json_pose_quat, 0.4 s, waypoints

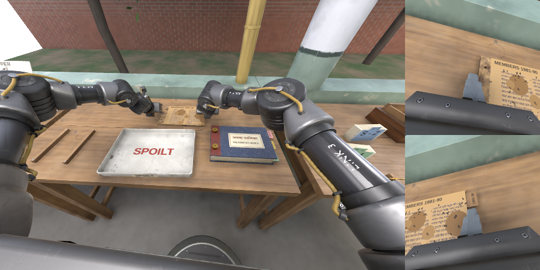R 763 43 40, 73 4 -68, 5 -100 0, 0. L 749 335 40, 73 4 -68, 6 -100 0, 0. Base. Head 6 46. Camera 131 9 501, 69 7 -72, 10 -99 0
{"right": {"position": [0.763, 0.043, 0.040], "rotation": [0.010, -0.917, -0.025, -0.398], "gripper": 0.000}, "left": {"position": [0.749, 0.335, 0.040], "rotation": [0.011, -0.917, -0.027, -0.397], "gripper": 0.000}, "base": [0.000, 0.000, 0.000], "head": [0.101, 0.799]}

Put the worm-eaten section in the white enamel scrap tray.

{"right": {"position": [0.763, 0.050, 0.018], "rotation": [0.010, -0.917, -0.024, -0.399]}, "left": {"position": [0.750, 0.326, 0.019], "rotation": [0.010, -0.917, -0.026, -0.398]}}
